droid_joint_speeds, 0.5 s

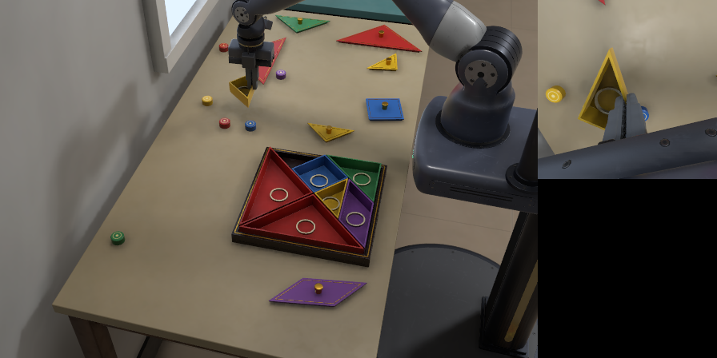R joints 12 63 60 0 56 72, 624 -125 94, 0 0 -100, -100 -10 0, 3. Torso joints 582. Base. Camera 164 1215 1075, 22 -70 -68, -96 -28 -2

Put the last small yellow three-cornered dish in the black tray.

[-0.23, -0.35, 0.72, 0.02, -0.37, -1.07, 1.00, 0.000, 0.000, 0.000, 0.000]
